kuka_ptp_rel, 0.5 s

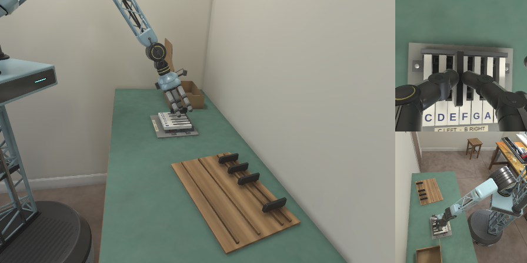R joints -64 46 -24 107 17 9 94, 626 486 103, 42 10 -90, 47 -88 12, 3, tips 0 -15 175, 30 95 177, 0 11 177, -30 95 176. Torso joints 579. Base. Camera 879 -593 555, -12 87 -47, 98 18 10

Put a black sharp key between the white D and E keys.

PTP_REL {A1 -1.71, A2 1.82, A3 -0.60, A4 -0.51, A5 0.89, A6 -0.61, A7 1.32}
GRIP(0.0)
